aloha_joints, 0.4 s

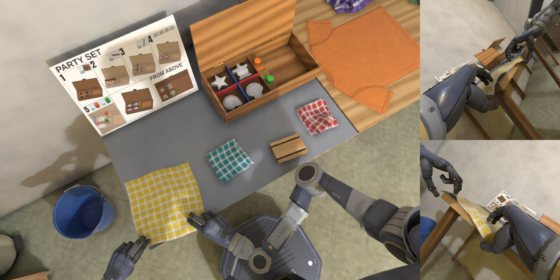R joints -14 42 -103 88 -42 -83 99, 346 213 -4, 62 33 -71, 62 34 70, 54, tips 15 12 124, 24 81 125, 6 82 125, -10 40 66, -21 39 59. L joints 94 43 -62 53 117 -105 -103, 363 414 -6, 37 -62 -69, -35 60 -72, 48, tips 15 -16 124, 23 -79 125, 6 -78 125, -10 -40 66, -22 -39 60. Torso joints 484. Base. Camera 303 173 946, 29 -14 -95, -47 -88 -1
[1.635, 0.743, -1.080, 0.933, 2.044, -1.840, -1.802, 0.50, 0.015, -0.016, 0.124, 0.023, -0.079, 0.125, 0.006, -0.078, 0.125, -0.010, -0.040, 0.066, -0.022, -0.039, 0.060, -0.247, 0.729, -1.805, 1.537, -0.726, -1.448, 1.735, 0.56, 0.015, 0.012, 0.124, 0.024, 0.081, 0.125, 0.006, 0.082, 0.125, -0.010, 0.040, 0.066, -0.021, 0.039, 0.059, 0.484, 0.000, 0.000, 0.000]

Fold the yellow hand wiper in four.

[1.622, 0.727, -1.067, 0.919, 2.067, -1.848, -1.806, 0.39, 0.015, -0.025, 0.123, 0.023, -0.074, 0.125, 0.006, -0.073, 0.125, -0.010, -0.040, 0.064, -0.021, -0.039, 0.058, -0.249, 0.735, -1.780, 1.552, -0.688, -1.439, 1.704, 0.48, 0.015, 0.017, 0.124, 0.024, 0.078, 0.125, 0.006, 0.079, 0.125, -0.010, 0.040, 0.066, -0.021, 0.039, 0.059, 0.484, 0.000, 0.000, 0.000]
